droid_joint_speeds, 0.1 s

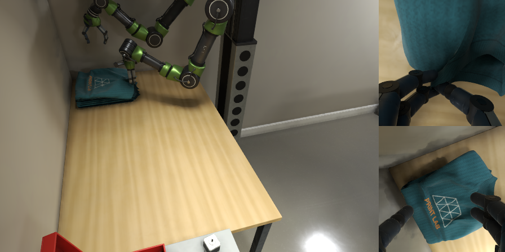R joints -3 36 102 -9 -99 -170, 660 -213 1103, 0 0 -100, -98 20 0, 79, tips 0 -49 146, 12 47 147, -12 48 147. L joints -24 13 104 35 -95 128, 494 -29 927, 0 0 -100, 7 -100 0, 0, tips 0 -3 142, 12 -13 143, -12 -7 147. Torso joints 639. Base. Camera 498 1365 1716, -19 -75 -64, -97 23 1

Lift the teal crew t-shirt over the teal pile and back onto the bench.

[0.00, 0.00, 0.00, 0.00, 0.00, 0.00, 0.37, 0.000, 0.000, 0.000, 0.000, 0.000, 0.000, 0.000, 0.000, 0.000, 0.03, 0.07, 0.05, 0.01, -0.08, 0.09, 1.00, 0.000, 0.000, 0.000, 0.000, 0.000, 0.000, 0.000, 0.000, 0.000, 0.000, 0.000, 0.000, 0.00]
